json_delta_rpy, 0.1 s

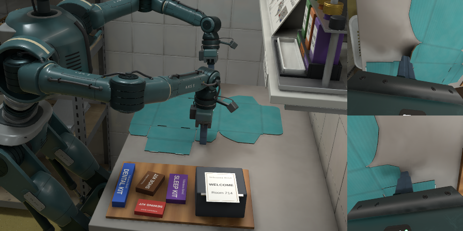R 533 -74 812, 0 -2 -100, -1 -100 2, 0. L 533 293 854, 8 -28 -96, -3 -96 28, 0. Base. Camera 586 -1295 1555, -11 87 -48, 99 13 2

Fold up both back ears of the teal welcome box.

{"left": {"position": {"x": 0.1, "y": -11.1, "z": 2.7}, "rotation": {"roll": -0.2, "pitch": -1.6, "yaw": 0.1}}}
